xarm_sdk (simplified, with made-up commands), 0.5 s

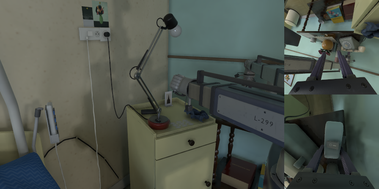R 426 -765 821, 0 0 -100, -26 -97 0, 50. L 401 -211 955, -42 -79 -44, 91 -32 -29, 38. Camera 82 632 1243, 66 -69 -28, -73 -69 -2
right.set_servo_cartesian([426.2, -765.2, 821.4, -180.0, 0.1, -14.8])
right.set_gripper_position(534)
left.set_servo_cartesian([400.9, -211.2, 954.6, -147.3, 58.2, 99.4])
left.set_gripper_position(406)

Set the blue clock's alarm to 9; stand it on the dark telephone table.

right.set_servo_cartesian([425.6, -765.3, 828.3, -180.0, 0.1, -14.8])
right.set_gripper_position(634)
left.set_servo_cartesian([400.8, -211.1, 962.0, -147.0, 58.3, 99.6])
